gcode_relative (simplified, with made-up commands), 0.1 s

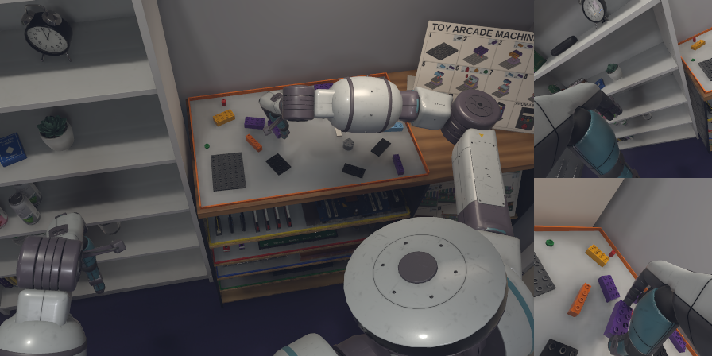R 831 -127 70, 3 -17 -98, 100 4 3, 36, tips 22 20 153, 21 97 154, 8 56 78. L 562 473 276, 0 0 -100, -100 0 0, 119, tips 21 14 152, 30 -130 154, 6 -130 154. Camera 28 340 1183, 49 -26 -83, -47 -88 0

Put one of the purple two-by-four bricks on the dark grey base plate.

T1 G91 G1 X-3.7 Y22.5 Z1.0 A0.0 B0.4 C-3.1 S21.2
T2 G91 G1 X-0.1 Y0.0 Z0.0
